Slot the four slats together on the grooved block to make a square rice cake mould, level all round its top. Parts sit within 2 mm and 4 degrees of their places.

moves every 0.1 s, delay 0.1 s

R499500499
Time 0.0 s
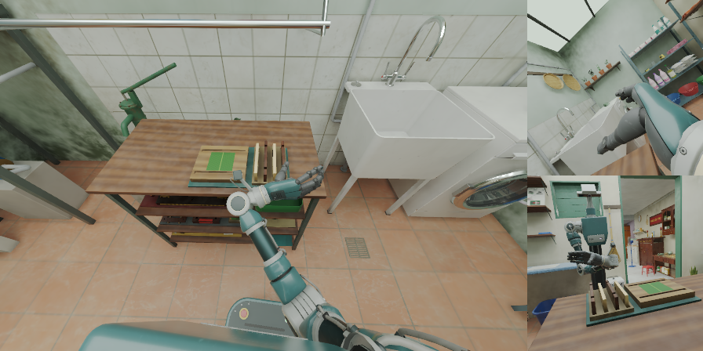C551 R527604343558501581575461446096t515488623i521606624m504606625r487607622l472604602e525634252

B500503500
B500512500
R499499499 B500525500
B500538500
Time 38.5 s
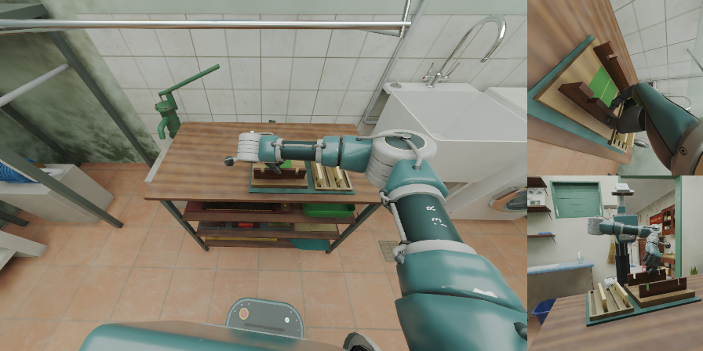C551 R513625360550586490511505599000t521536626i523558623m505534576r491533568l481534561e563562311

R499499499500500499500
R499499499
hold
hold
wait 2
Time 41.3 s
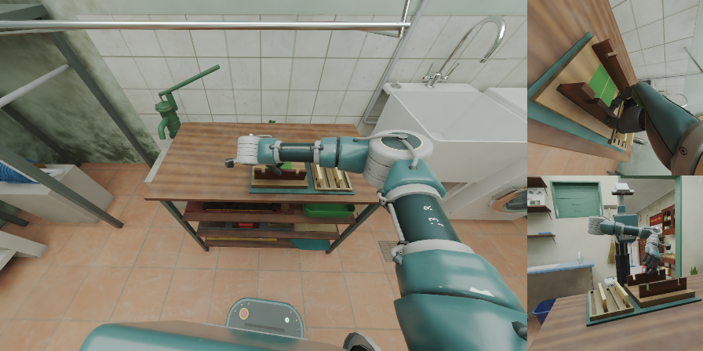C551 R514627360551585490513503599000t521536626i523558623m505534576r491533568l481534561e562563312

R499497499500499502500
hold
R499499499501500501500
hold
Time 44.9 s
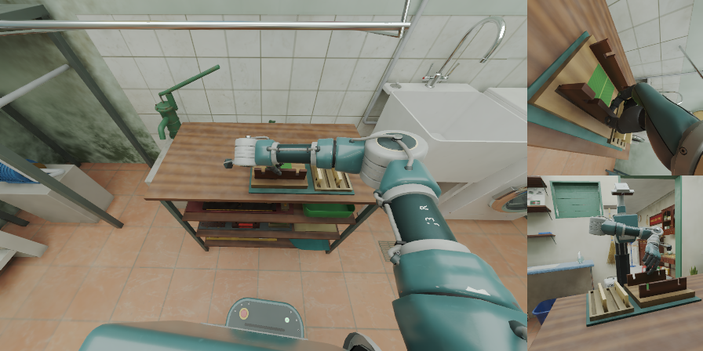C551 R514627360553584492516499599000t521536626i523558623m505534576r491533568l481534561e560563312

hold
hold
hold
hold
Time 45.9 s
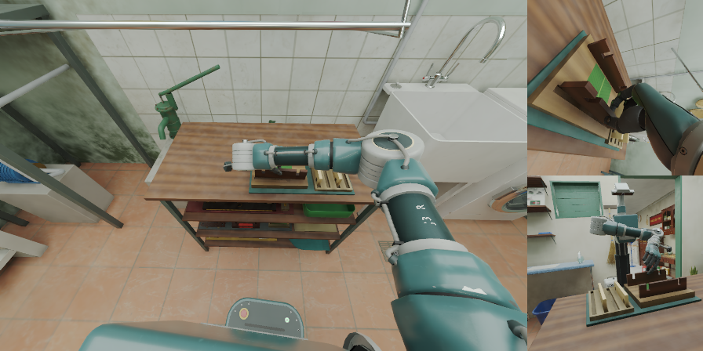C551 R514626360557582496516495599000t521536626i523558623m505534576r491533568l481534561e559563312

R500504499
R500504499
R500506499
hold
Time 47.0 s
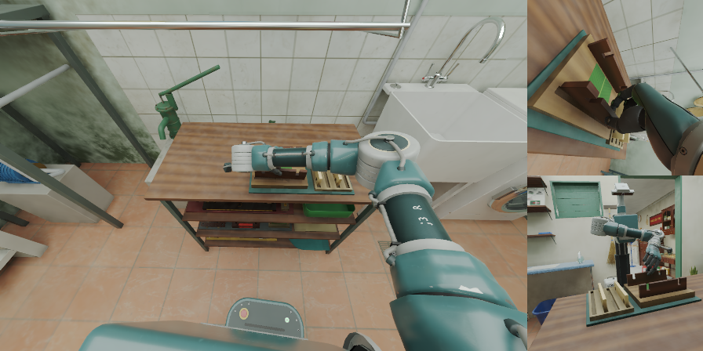C551 R514627361557582496517493598000t520536626i523558623m505534576r491533568l481534561e558564313

R501500498499499500500
R500500499497498500500
R500500499495497500500
R499500499493497500500e499495501
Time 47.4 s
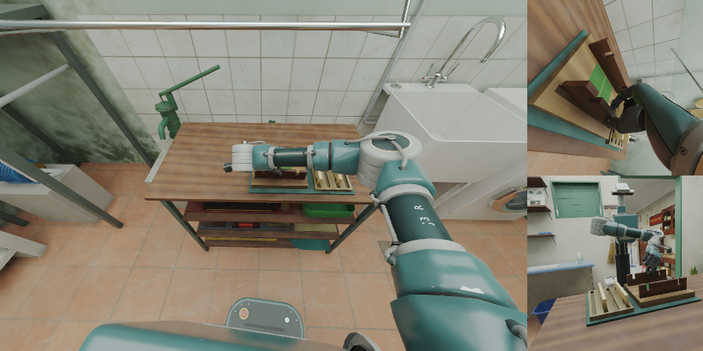C551 R514627360557582495515495599000t521536626i523558623m505534576r491533568l481534561e559564312

R499500499494497500500
R499501499496498500500
R499501499498499500500
hold
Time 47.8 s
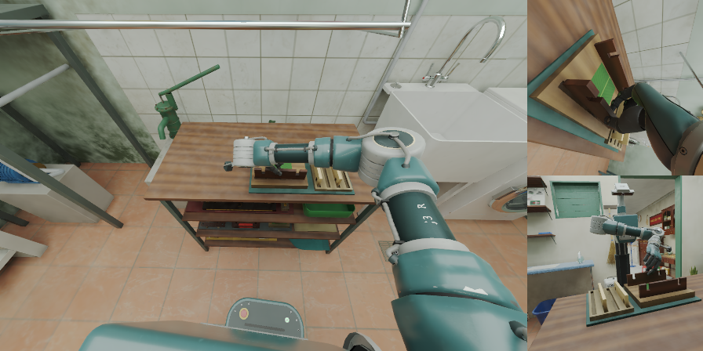C551 R514627360557582491512503599000t522536626i523558623m505534576r491533568l481534561e559562313

hold
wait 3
R500499499501499498500
R500499500501499497500
hold
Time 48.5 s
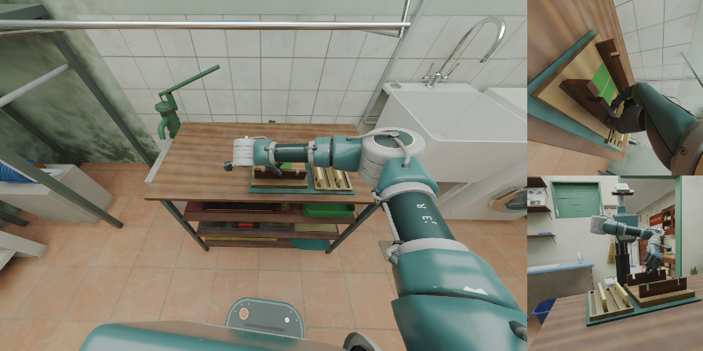C551 R514627360558581491511503599000t522536626i523558623m505534576r491533568l481534561e559562313

R500500500501500499500
R500502499
R500503499
R500505499
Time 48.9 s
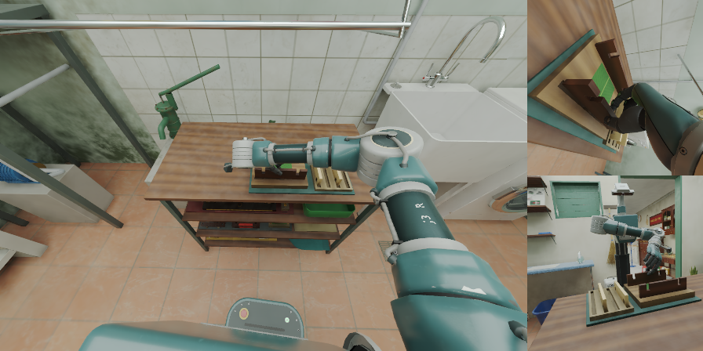C551 R514627361560580492510502599000t522536626i523557623m505534576r491533568l481534561e558562313

R500507499
hold
hold
hold
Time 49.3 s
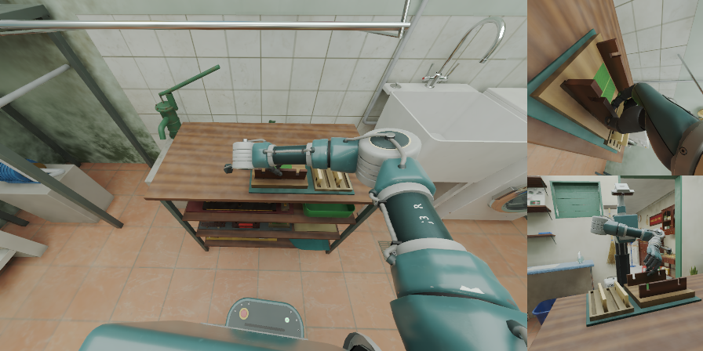C551 R514628361560580493511501599000t520536626i523557623m505534576r491533568l481534561e558563313

R500503499
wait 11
R500500499
R500497499
R499496499498499499500
R498496499497498499500
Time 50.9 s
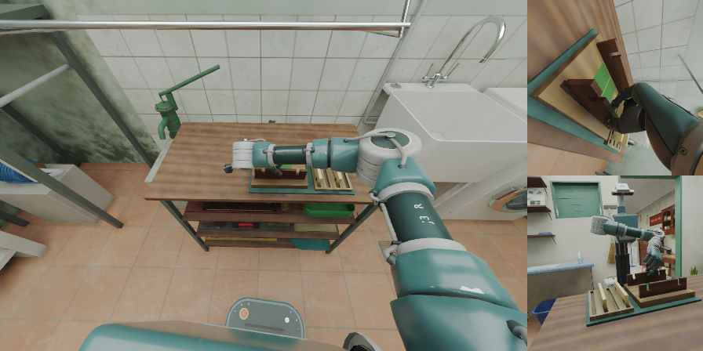C551 R514628361560580492510502599000t521536626i523558623m505534576r491533568l481534561e558563313

R497497500496498500500
R498499500497498500500
R498499499498499500500
hold
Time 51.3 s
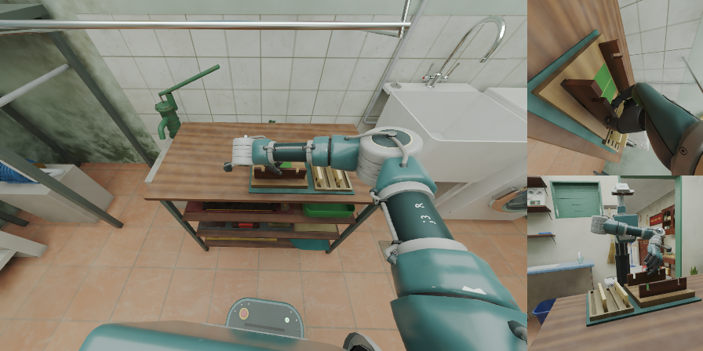C551 R514627361560579490508506599000t521536626i523558623m505534576r491533568l481534561e558562313

R499499499
hold
hold
hold
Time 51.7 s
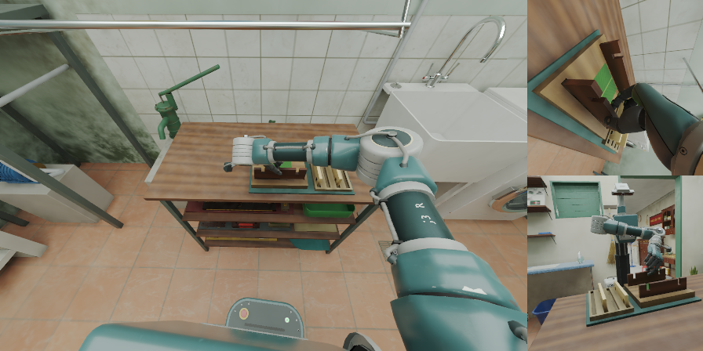C551 R514627360560579490508507599000t521536626i523558623m505534576r491533568l481534561e558562313

hold
hold
R498499499500501499500
R498500499
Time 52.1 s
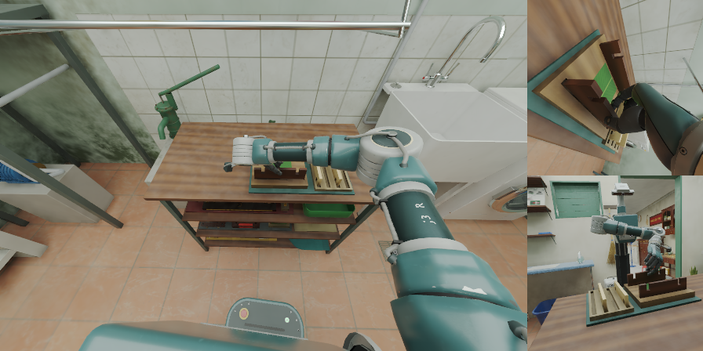C551 R514627360560579490508507599000t521536626i523558623m505534576r491533568l481534561e558562313

R498501499501501499500
R499501499
R499502499
R499503499
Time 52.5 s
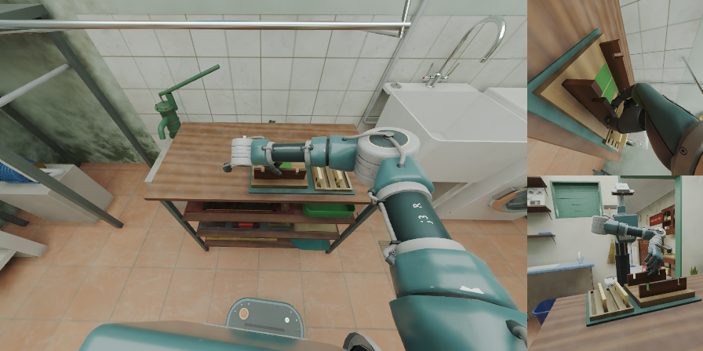C551 R513627360561579489509506599000t521536626i523558623m505534576r491533568l481534561e557562313

R499504499
R499504499
hold
hold
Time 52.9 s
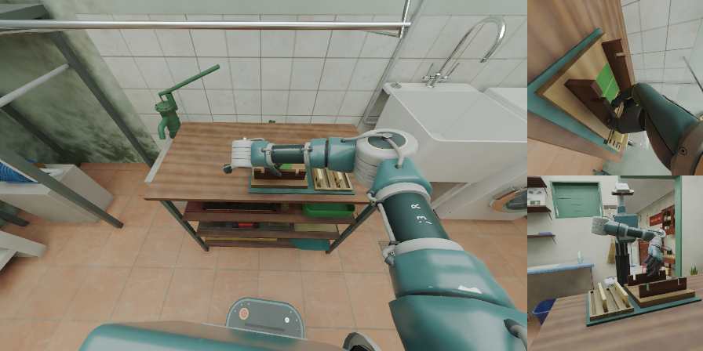C551 R513629360561579489509506599000t521536626i523558623m505534576r491533568l481534561e557563313

hold
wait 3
Rt503494499i499504500
Rt506496498
Rt508496498i499504500
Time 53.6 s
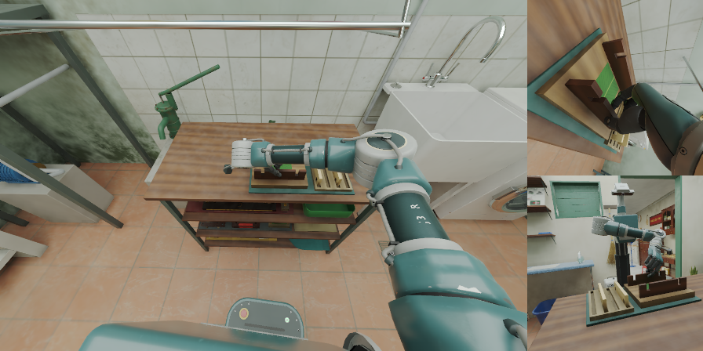C551 R513629360561579490509506599000t522534625i523559623m505534576r491533568l481534561e557563313

R500500499t503492499i499504499
Rt497495500i499506501
Rt494498501i499503501
Rt495501501i499498501
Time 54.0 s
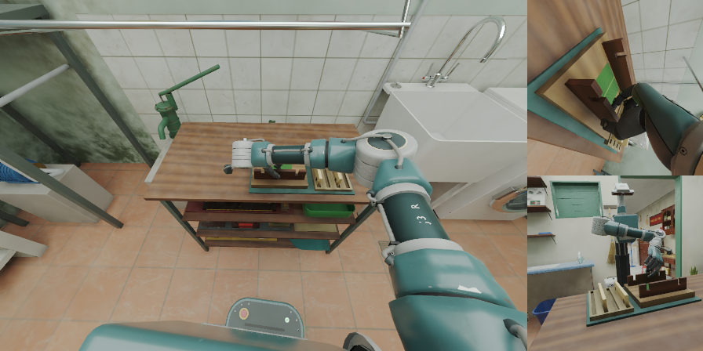C551 R514629360561579490509506599007t525527624i522565623m505534576r491533568l481534561e557563313

Rt497502501i500497501
hold
Rt499501500i500500501
Ri500502501
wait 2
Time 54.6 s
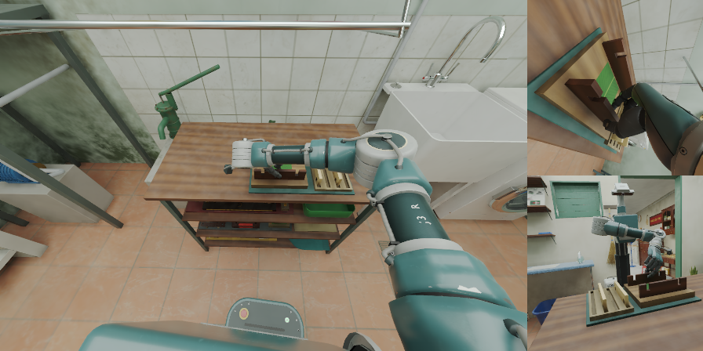C551 R514629360561579489509506599005t521530625i521564625m505534576r491533568l481534561e557563313

R499496499
R499490499
R499479500
R500472500500498500500e506483500
R504473500499494501500e514479498
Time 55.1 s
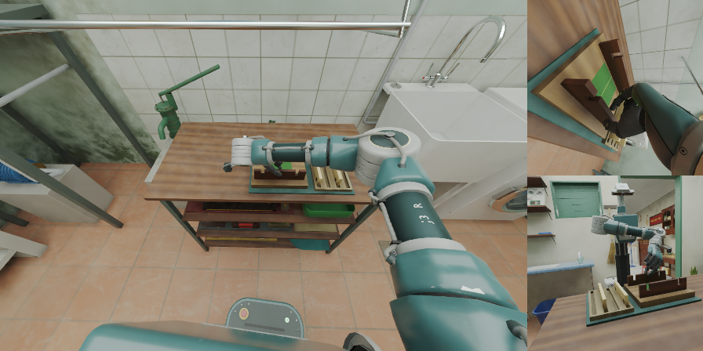C551 R514625360561579489509506599005t521530625i521565625m505534576r491533568l481534561e557562313

R508479501499490501500e519482496
R513488503499485502500
R514494504499482502500
R516499504499481502500
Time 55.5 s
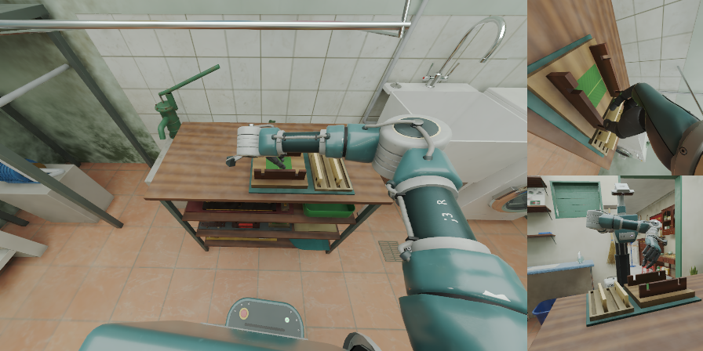C551 R517617362560580497496507600005t521530625i521565625m505534576r491533568l481534561e565554311

R516500503499480503500
R516499504499480503500
R516499504499480503500
R516499504499480503500
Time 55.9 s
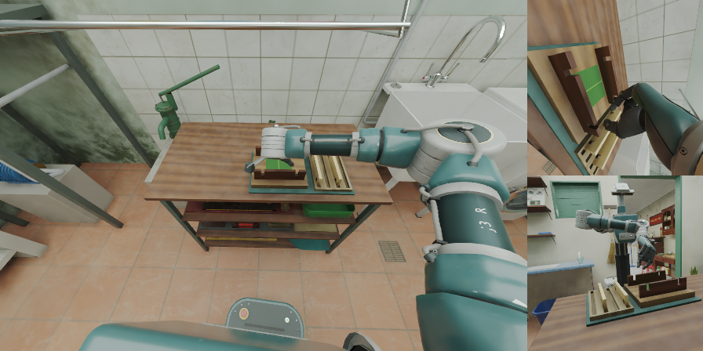C551 R523617364556582511468509594005t521530625i521565625m505534576r491533568l481534561e579553305

R517499504499480503500
R517499504499480503500
R516499504499481502500e526494479
R516499504499481502500
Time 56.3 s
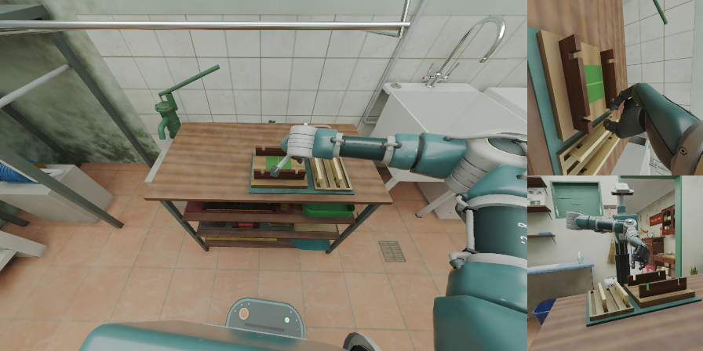C551 R530617367548584525443508582005t521530625i521565625m505534576r491533568l481534561e592552297

R516499505499480503500
R517501505499480503500
R518500505499480503500
R517499504499480503500
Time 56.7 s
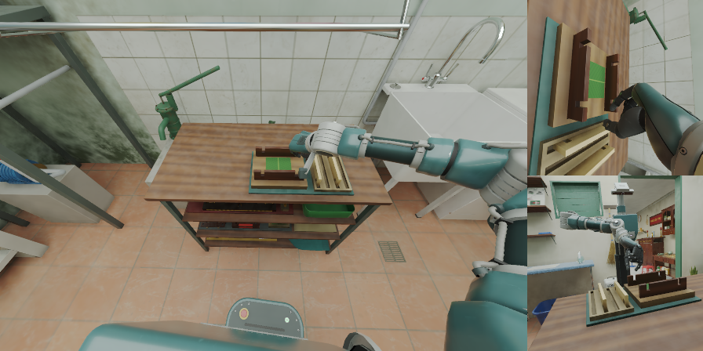C551 R536618370536586535422507563005t521530625i521565625m505534576r491533568l481534561e600551289

R517499505499480503500
R517499506499481502500
R518500506499481502500
R517502505499480502500
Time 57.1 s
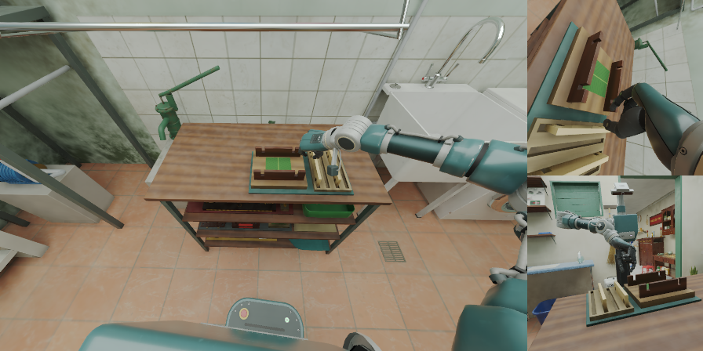C551 R543618372522588542408505539005t521530625i521565625m505534576r491533568l481534561e605549284

R516506505499480503500
R514511505499482502500
R512516504499485502500
R507515502500489501500
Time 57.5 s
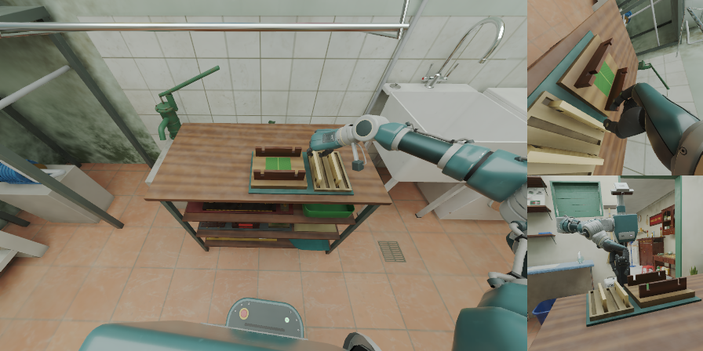C551 R550620375508589544401502514005t521530625i521565625m505534576r491533568l481534561e606556282

R504512500500493501500
R501507500
R500505499
hold
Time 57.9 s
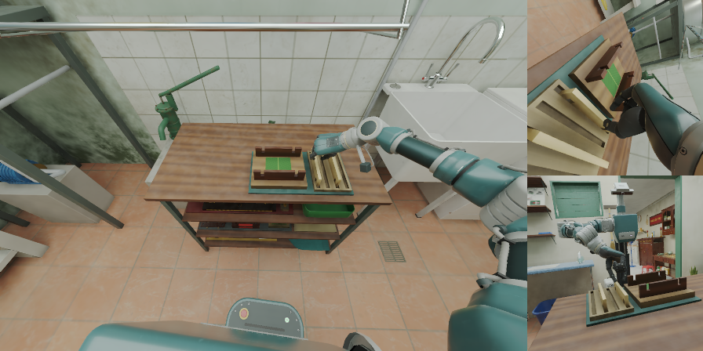C551 R552626376501590544400500503005t521530625i521565625m505534576r491533568l481534561e605562283

hold
hold
R499502499500499499500
R500506499
R500512500501499500500
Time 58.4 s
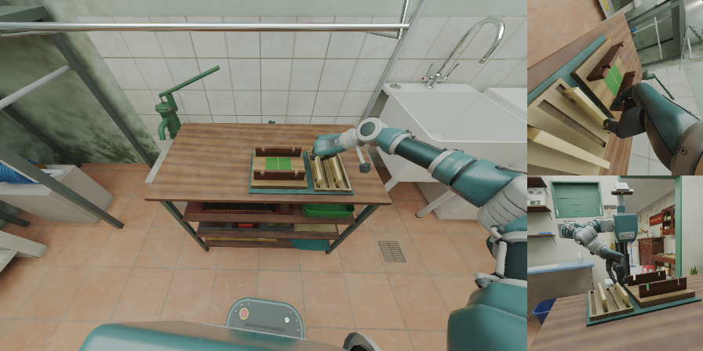C551 R552627376501590544400501502005t521530625i521565625m505534576r491533568l481534561e605563283

R500516500501499500500
R500517499
R499516499e497506503
R499511499
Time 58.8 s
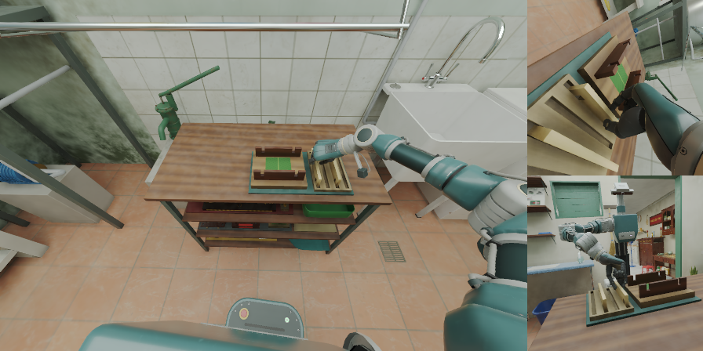C551 R553633376501589545400500501005t521530625i521565625m505534576r491533568l481534561e604566284

R499507499
R499502499
hold
hold
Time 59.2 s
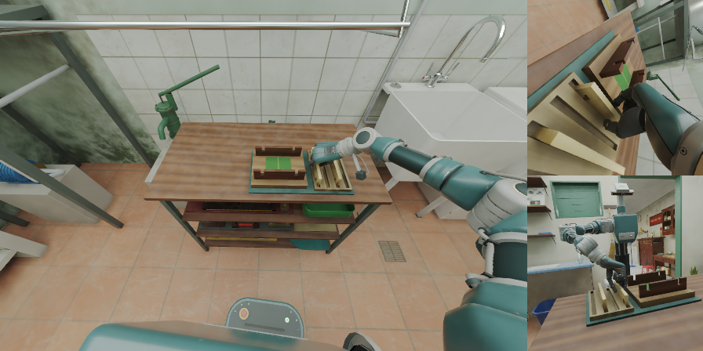C551 R553635376501589545400500501005t521530625i521565625m505534576r491533568l481534561e603566284

Rt500507500i500496500
Rt500508500i500491497
Rt500508500
Ri500491497
Rt499507499i500491497
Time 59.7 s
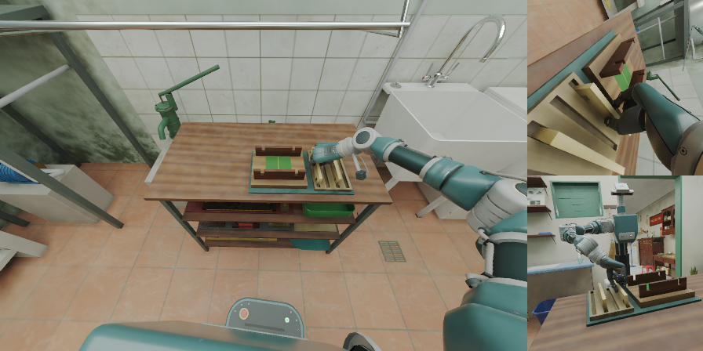C551 R553635376501589545400500501000t521535625i521559623m505534576r491533568l481534561e603566284

Rt499511497
Rt499514496i500491496
Rt500514496
Rt501514495
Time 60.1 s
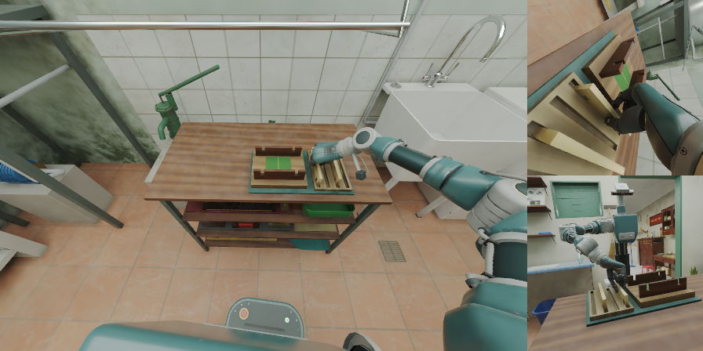C551 R553635376501589545400500501000t521536626i523558623m505534576r491533568l481534561e603566284

Rt502514495
hold
hold
R499497499
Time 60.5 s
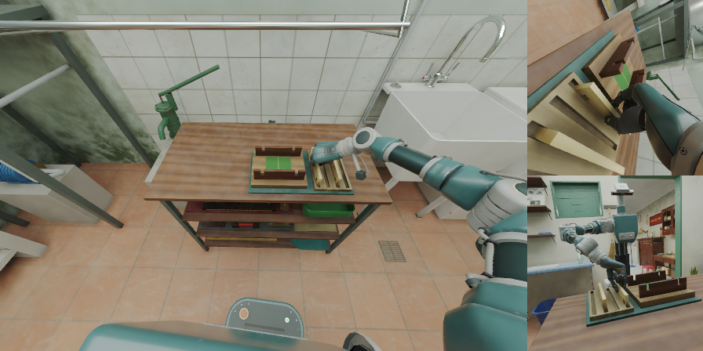C551 R553635376501589545400500501000t522537625i523559624m505534576r491533568l481534561e603566284

R499492499
R499480499
R498470499
R498467498
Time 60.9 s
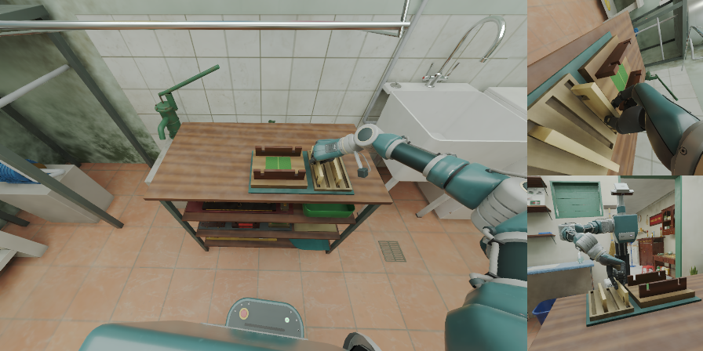C551 R553630376501589545400500501000t522537625i523559624m505534576r491533568l481534561e604565284

R499472498
R499483499
hold
hold
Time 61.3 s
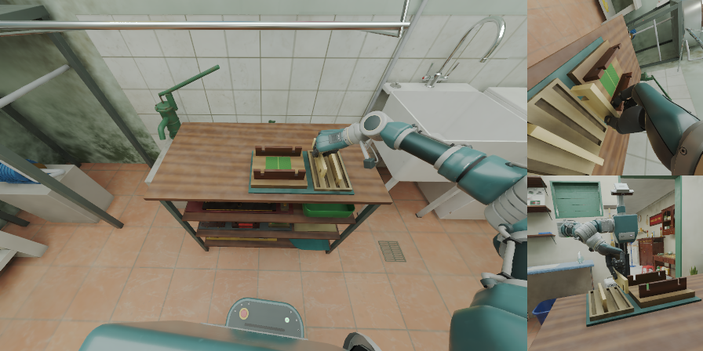C551 R553621376501589545400501501000t522537625i523559624m505534576r491533568l481534561e605560283

R499499499
hold
hold
R499498499
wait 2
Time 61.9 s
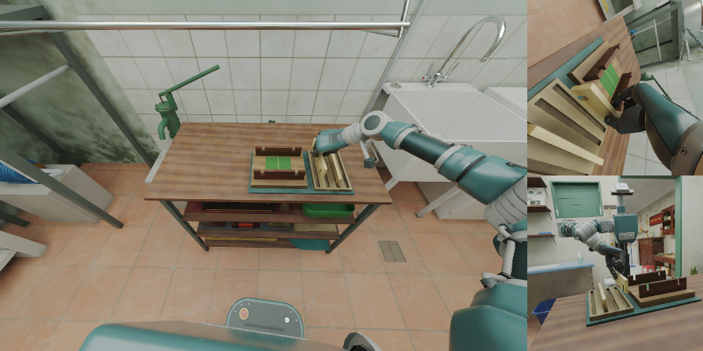C551 R553621376501589545400500501000t522537625i523559624m505534576r491533568l481534561e605560283

hold
R498496499e499497502
R498492499e500495500
R495485499e500493500
R491483498e499493502
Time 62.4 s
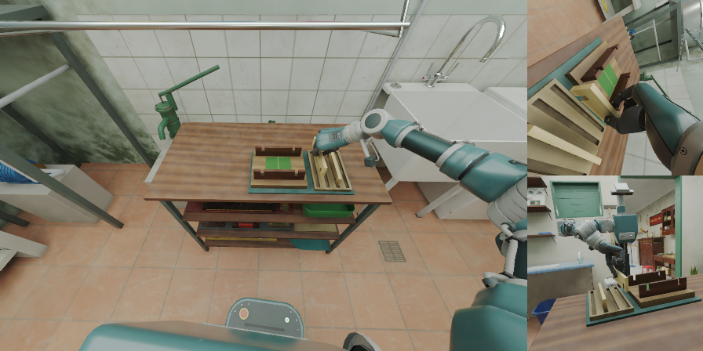C551 R552619376501589545400500501000t522537625i523559624m505534576r491533568l481534561e605559283

R477485499e495491507
R463490500500501500500
R450495501501502499500
R445498501e481491522
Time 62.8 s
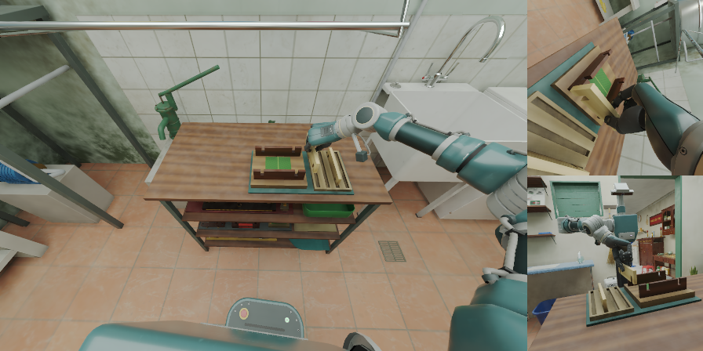C551 R542614376501589545400500502000t522537625i523559624m505534576r491533568l481534561e604556285

R442499501501501500500e476491525
R442499501501501500500e474490524
R442499500501502500500e471489524
R444500500e468489524
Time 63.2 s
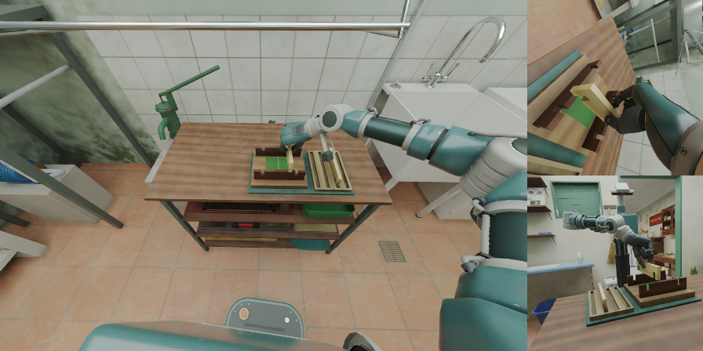C551 R519614377503589546400501504000t522537625i523559624m505534576r491533568l481534561e595551295

R449499500e470493521
R458500500501501500500e472493518
R470502499e479498513
R481503499e486500508
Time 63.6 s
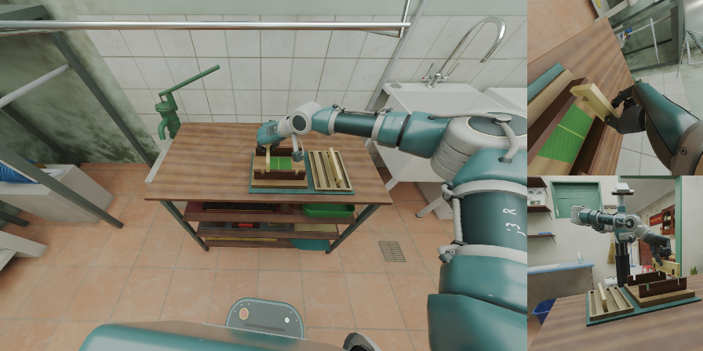C551 R501614377504588546400502506000t522537625i523559624m505534576r491533568l481534561e583546303

R491502500e493501504
Re497503502
R499501499
hold
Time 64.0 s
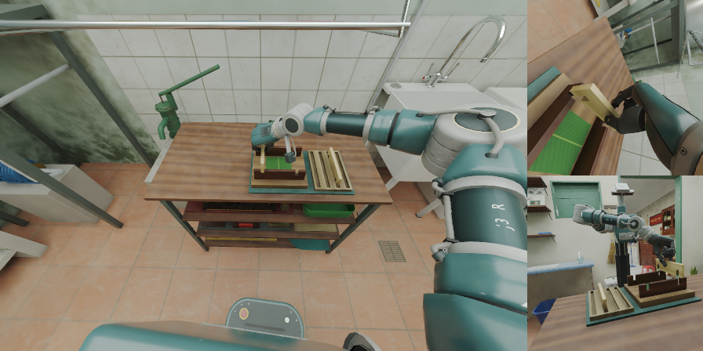C551 R497615378504588547400501506000t522537625i523559624m505534576r491533568l481534561e579546305

hold
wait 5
R499500499500501499500
R499501498
R498502498
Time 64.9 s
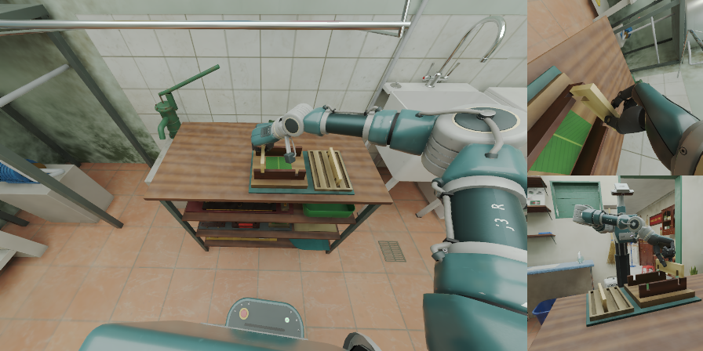C551 R498616378505588547400502507000t522537625i523559624m505534576r491533568l481534561e579546305

R498503499500500499500
R498506499
R499509499
R499512499
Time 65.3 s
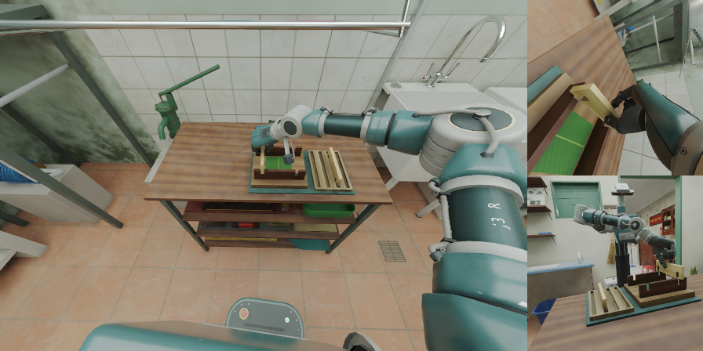C551 R497618378506588547400503507000t522537625i523559624m505534576r491533568l481534561e578546306

R499513499
R498512498
R499509498
R499506499
